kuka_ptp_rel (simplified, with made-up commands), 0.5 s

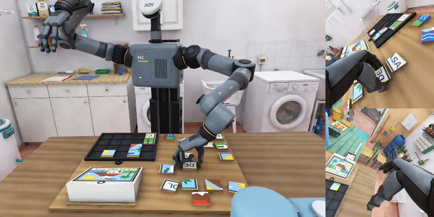R joints 93 79 -52 112 87 -92 55, 561 -200 453, 0 0 -100, 100 0 0, 96, tips 17 -13 122, 29 106 123, 6 107 125, -18 107 121. L joints 47 72 -55 90 116 -60 -65, 566 289 28, 1 0 -100, -19 98 0, 49, tips 17 -13 124, 26 -78 125, 6 -78 125, -13 -40 67. Torso joints 717. Base. Camera 1251 410 497, -90 -29 -34, -29 96 -3

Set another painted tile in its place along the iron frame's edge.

R: PTP_REL {A1 -0.21, A2 0.80, A3 0.35, A4 0.64, A5 0.38, A6 0.10, A7 -0.01}
L: PTP_REL {A1 0.78, A2 2.61, A3 1.18, A4 4.39, A5 0.41, A6 -0.50, A7 3.44}
L: GRIP(31.5)
L: SET_thumb({thumb_x -0.1, thumb_y -4.6, thumb_z -0.8})
L: SET_index({index_x -0.5, index_y 2.8, index_z 0.1})
L: SET_middle({middle_x 0.0, middle_y 2.6, middle_z -0.9})
L: SET_ring({ring_x 0.2, ring_y -0.2, ring_z -2.7})
